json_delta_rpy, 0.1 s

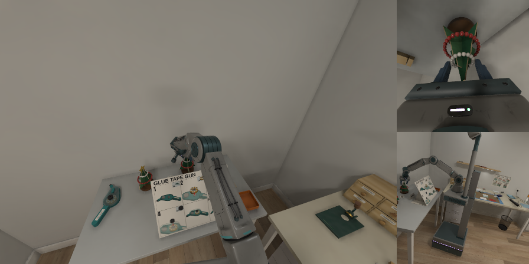R 757 140 130, 36 -25 -90, 57 82 0, 59. Base. Camera 12 140 823, 84 -10 -53, -11 -99 0

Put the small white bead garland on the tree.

{"arm": {"position": {"x": 0.0, "y": 0.3, "z": -0.1}, "grip": 0.69}}
